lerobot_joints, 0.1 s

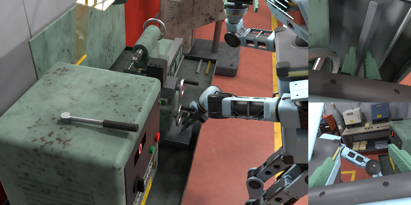R joints 84 33 -8 120 -57 76 -5, 313 -122 1398, -11 99 -13, 99 12 4, 110. L joints 86 -16 -119 64 -136 75 14, 479 -91 766, 56 17 -81, -82 2 -57, 17. Torso joints 477. Camera 317 1193 1874, 20 -77 -60, -96 -27 2
{"right_j1.pos": 84.2, "right_j2.pos": 32.8, "right_j3.pos": -8.0, "right_j4.pos": 120.0, "right_j5.pos": -57.2, "right_j6.pos": 75.9, "right_j7.pos": -5.1, "right_grip.pos": 100, "left_j1.pos": 85.5, "left_j2.pos": -15.6, "left_j3.pos": -119.4, "left_j4.pos": 64.3, "left_j5.pos": -136.1, "left_j6.pos": 74.7, "left_j7.pos": 13.9, "left_grip.pos": 15, "t1.pos": 476.6}

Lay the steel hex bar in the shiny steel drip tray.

{"right_j1.pos": 84.1, "right_j2.pos": 32.8, "right_j3.pos": -8.0, "right_j4.pos": 120.0, "right_j5.pos": -57.3, "right_j6.pos": 75.9, "right_j7.pos": -5.1, "right_grip.pos": 100, "left_j1.pos": 84.0, "left_j2.pos": -16.0, "left_j3.pos": -119.8, "left_j4.pos": 60.7, "left_j5.pos": -136.1, "left_j6.pos": 72.4, "left_j7.pos": 12.3, "left_grip.pos": 1, "t1.pos": 476.7}
